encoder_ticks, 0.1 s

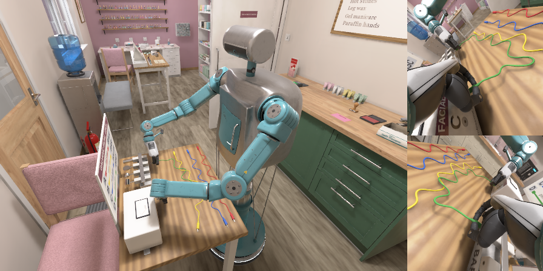R joints 42 26 -40 63 79 -75 -78, 482 -185 858, -1 0 -100, 0 100 0, 0, tips 18 37 105, 20 57 107, 7 45 63. L joints 42 15 -38 63 68 -75 -70, 482 91 858, -2 0 -100, -1 100 0, 0, tips 18 -37 105, 19 -57 107, 6 -45 63. Torso joints 405. Base. Camera 518 741 1640, -28 -79 -55, -94 33 0
2525,2349,1592,2766,2944,1194,1161,0,18,37,105,20,57,107,7,45,63,2521,2213,1610,2761,2819,1200,1254,0,18,-37,105,19,-57,107,6,-45,63,405,0,0,2048

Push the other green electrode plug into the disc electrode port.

2513,2356,1600,2787,2933,1217,1198,0,20,52,96,22,41,95,7,45,63,2550,2194,1609,2701,2829,1183,1241,0,20,-52,97,23,-40,95,6,-45,63,405,0,0,2048
